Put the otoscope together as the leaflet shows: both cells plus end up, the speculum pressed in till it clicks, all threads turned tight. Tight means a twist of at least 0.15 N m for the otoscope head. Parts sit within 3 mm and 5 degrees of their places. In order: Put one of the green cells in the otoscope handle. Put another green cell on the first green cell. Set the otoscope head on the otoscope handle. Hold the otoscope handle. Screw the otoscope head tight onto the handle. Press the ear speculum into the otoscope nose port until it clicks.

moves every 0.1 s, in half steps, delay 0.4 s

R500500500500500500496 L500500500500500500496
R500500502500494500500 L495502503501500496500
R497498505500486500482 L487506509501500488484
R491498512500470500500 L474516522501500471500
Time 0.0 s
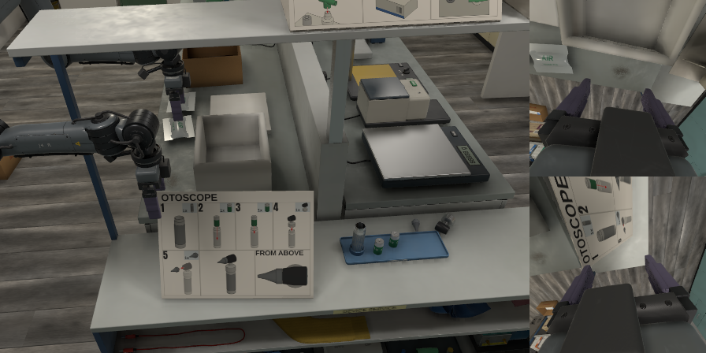C539 R430696466500600500507500400094e340648468 L430691568500600500507500400094e342646587

R485496519500452500476 L458524535503500455482
R479494528500438500500 L442530541504500443500
R478494531500428500493 L434530541504500437500e379456659
R477496535500424500500 L425528534504502437500e403440646
R475496535500424500500 L420526529503500439500e416440600
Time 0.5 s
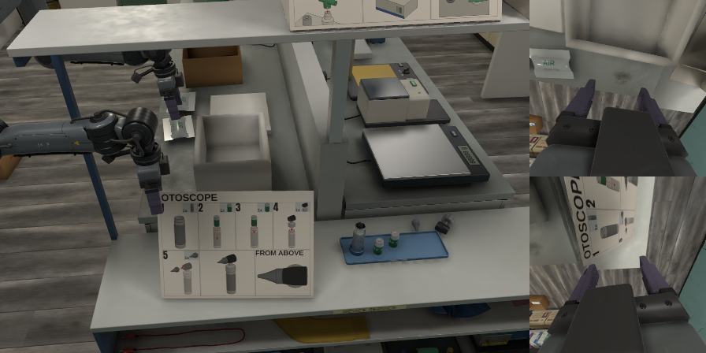C539 R428695468500600500530500405062e338648469 L425694572520598502507500400064e327648598

R472498536500428500500 L414526521504500443500e421452550
R472500538500432500500 L409524510505500448500e425466512
R472504538500440500500 L406520497504500453500e433478487
R474504539500448500500 L405520484504500462500e441486471
R472508538500454502500 L408518470503500472500e452494461
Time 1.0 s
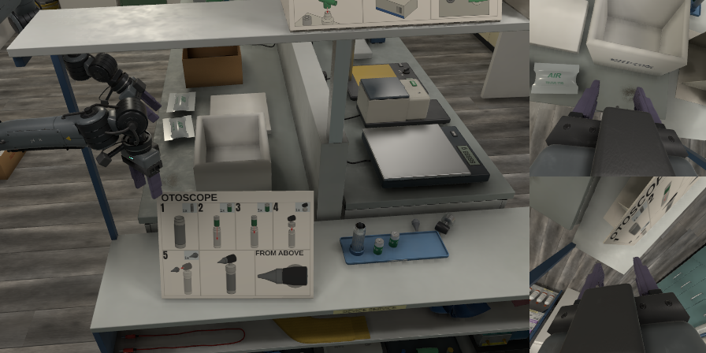C539 R421694478500600500585500447055e332648473 L404702581570572505507499400063e300634629

R472510538500460500500 L411514459503500482500e460498455
R471512540502468500500 L422512457501500488500
R472512536502478500500 L434510458
R480510530500486500500 L450508462
R487508519500492500500 L461506467
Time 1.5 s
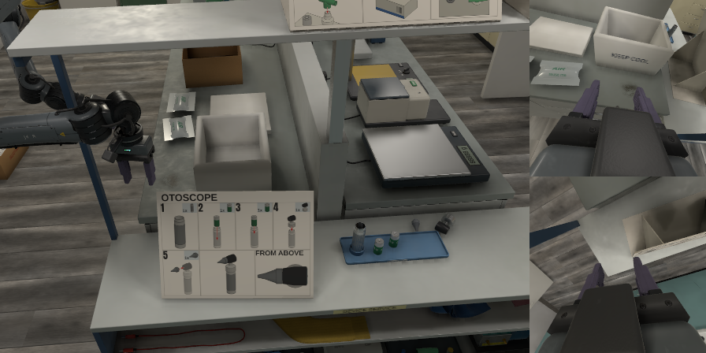C539 R414695489500600500600500494055e326647475 L378706575588546506507500400063e285630622

R494504509500496500500 L472504479
R497502503 L483504487
L491502494
hold
L500500500
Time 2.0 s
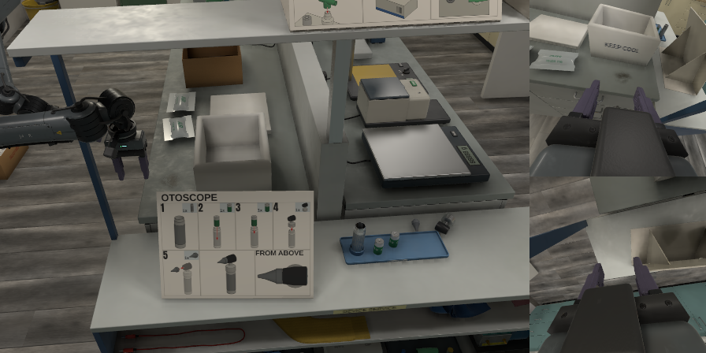C539 R408698496500600500600500507055e323647473 L365708566590544506507500400063e279630613

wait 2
B499498502
B497493507
B495486514
B492479521
B489472528
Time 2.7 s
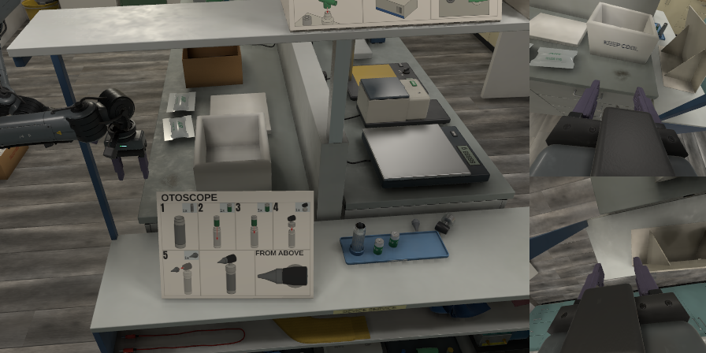C539 R408698496500600500600500507055e323647472 L364709565590544506507500400063e278630612

L499500498 B487465535
B485459540
B484454545
B482449550
B481445555
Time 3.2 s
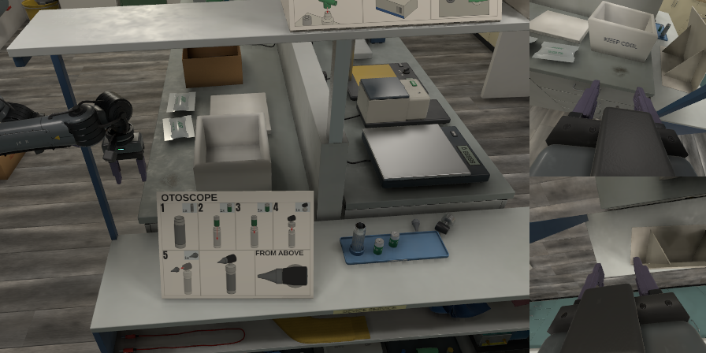C539 R407698490500600500598500518055e325647460 L355709554588544515517500401063e267630595

B480442559
B479438562
B478435563
B478434565
B478434566
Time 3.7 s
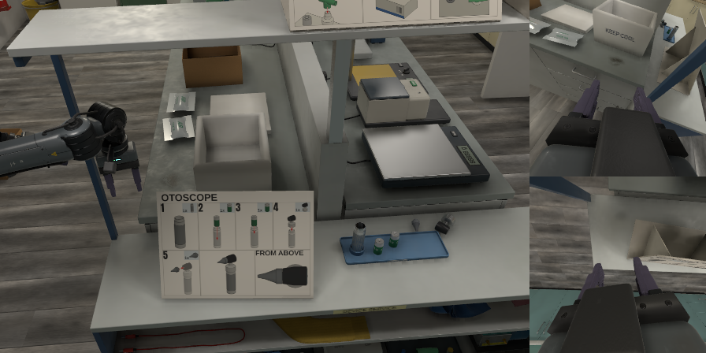C539 R407698477500600500593500538055e332647432 L343709529583544533537500407063e249630553

B478434566
B478434565
B478436563
B479439561
B480442558
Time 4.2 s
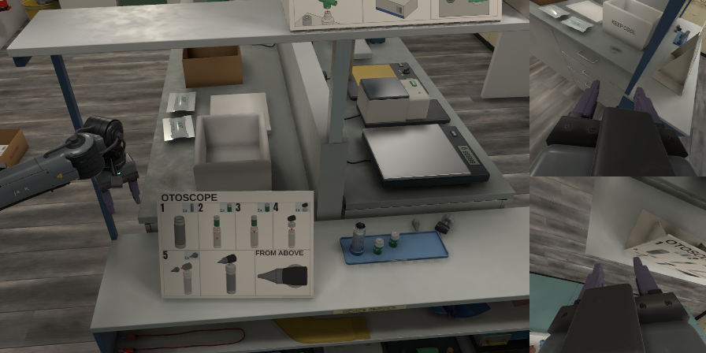C539 R409698464500600500582500558055e348647400 L335709500574544551557500418063e238630496

B481446554
B483450549
B484455544
B486461539
B488467534
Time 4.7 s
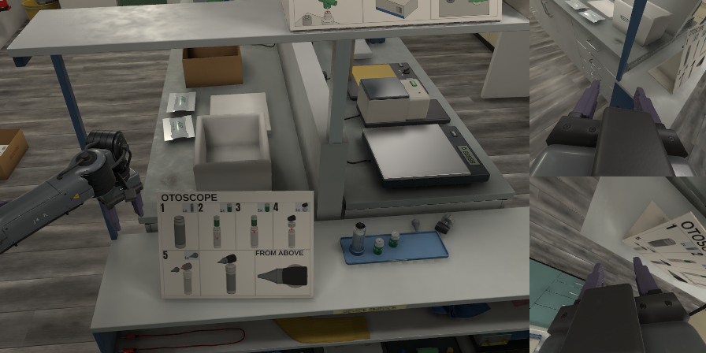C539 R415698451500600500566500575055e370647375 L335709469560544567575500433063e241630444

B490473527
B492480520
B494487513
R499500503 B497494507
B500497502
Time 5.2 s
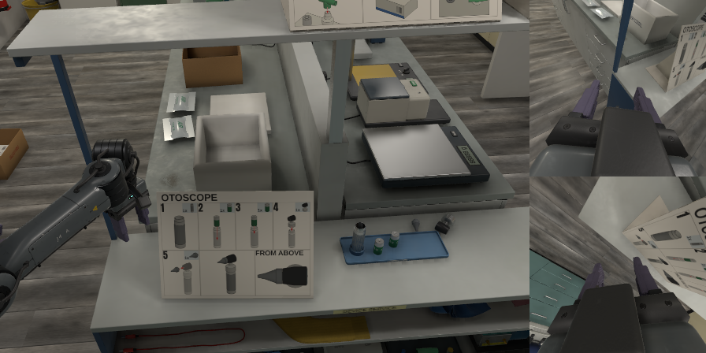C539 R420698444500600500555500583055e387647362 L338709451550544575583500445063e249630412

B502495502
B503490504
B504484507
B506479509
B508474510
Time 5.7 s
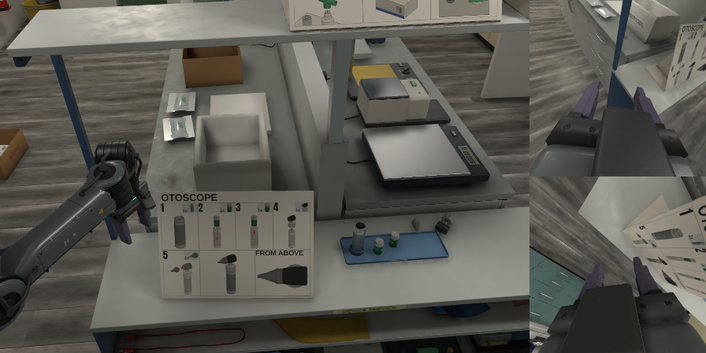C539 R422698443500600500553500585055e391647360 L339709448547544576585500447063e251630406

B509470512
B510466514
B511462516
B513457518
B514453519
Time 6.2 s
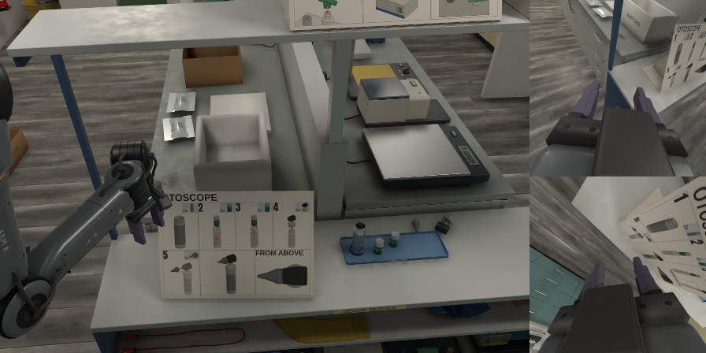C539 R432698443500600500550500587055e404647359 L350709444545544578587500450063e263630399

B515450521
B517447522
B518444523
B518441524
B519439526
